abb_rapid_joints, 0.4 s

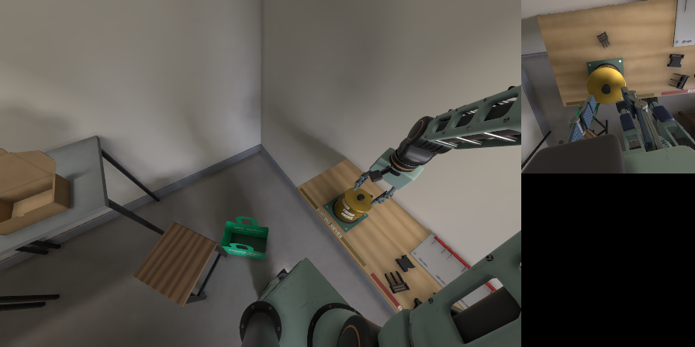R joints -23 23 -1 115 0 41 22, 432 164 1014, 1 0 -100, 0 -100 0, 60. Torso joints 440. Base. Camera -35 189 1563, 35 42 -84, 77 -64 0
MoveAbsJ [-23.2,22.9,-1.0,115.3,0.3,41.0,22.1], vmax, fine, tool0;
g_MoveTo 60.5;
Set_torso [439.7];
Set_base [0.0,0.0,0.0];

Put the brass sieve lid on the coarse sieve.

MoveAbsJ [-23.1,15.0,-0.9,118.4,0.3,46.6,22.0], vmax, fine, tool0;
Set_base [0.0,-0.1,0.0];
